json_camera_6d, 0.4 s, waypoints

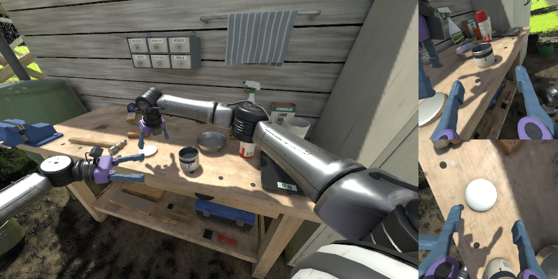R -240 6 612, -23 63 74, 77 -35 53, 100. L -242 96 494, 90 2 43, 36 50 -78, 100. Camera 417, 0 -84 -54
{"right": {"position": [-0.240, 0.006, 0.612], "rotation": [-0.591, -0.699, 0.402, 0.772, -0.346, 0.533], "gripper": 0.100}, "left": {"position": [-0.242, 0.096, 0.494], "rotation": [0.239, -0.863, -0.445, 0.364, 0.504, -0.783], "gripper": 0.100}}

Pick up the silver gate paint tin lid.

{"right": {"position": [-0.284, 0.009, 0.636], "rotation": [-0.573, -0.716, 0.399, 0.784, -0.338, 0.520], "gripper": 0.100}, "left": {"position": [-0.242, 0.096, 0.494], "rotation": [0.238, -0.863, -0.446, 0.364, 0.505, -0.783], "gripper": 0.100}}
